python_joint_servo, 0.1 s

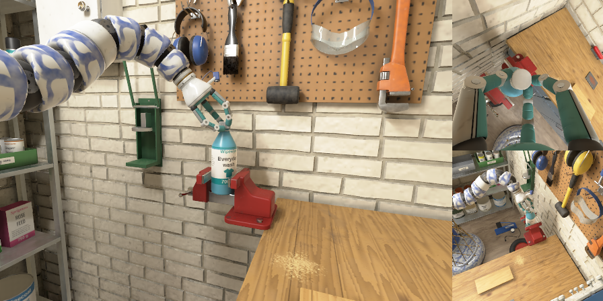R joints -54 20 8 17 -30 -35 137, 855 247 1129, 63 -22 -74, -33 -94 0, 25, tips 0 -36 147, 11 7 146, -10 7 147. Torso joints 664. Camera 559 -383 1171, 43 89 -17, 90 -43 2
arm.servo_j([-0.948, 0.357, 0.137, 0.291, -0.517, -0.607, 2.395])
arm.gripper.move(0.025)
arm.move_thumb(0.000, -0.036, 0.147)
arm.move_index(0.011, 0.007, 0.146)
arm.move_middle(-0.010, 0.007, 0.147)
torso.move(0.664)

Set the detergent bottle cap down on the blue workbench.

arm.gripper.move(0.009)
arm.move_thumb(0.000, -0.022, 0.142)
arm.move_index(-0.001, -0.003, 0.137)
arm.move_middle(0.006, -0.004, 0.136)
